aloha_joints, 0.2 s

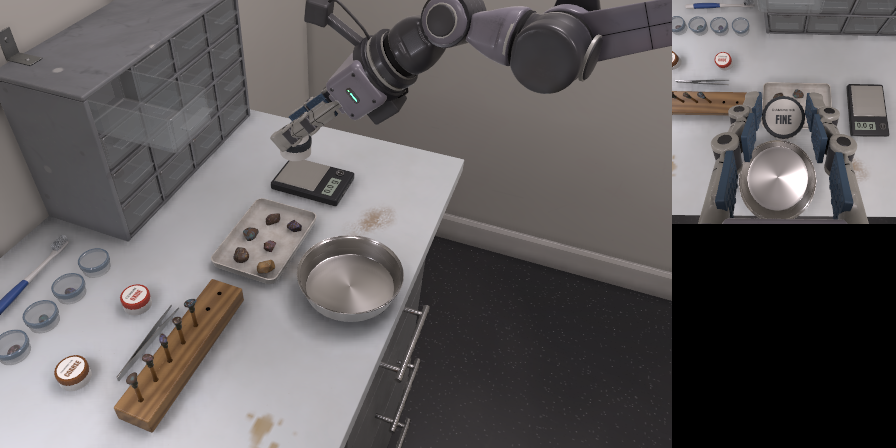R joints 15 27 118 15 45 -21, 654 -127 259, 73 0 -69, 0 -100 0, 39. Camera 375 421 662, 28 -68 -68, -92 -38 0
[0.256, 0.479, 2.055, 0.258, 0.793, -0.361, 0.37]

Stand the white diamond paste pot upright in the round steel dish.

[0.270, 0.452, 2.201, 0.270, 0.817, -0.383, 0.34]
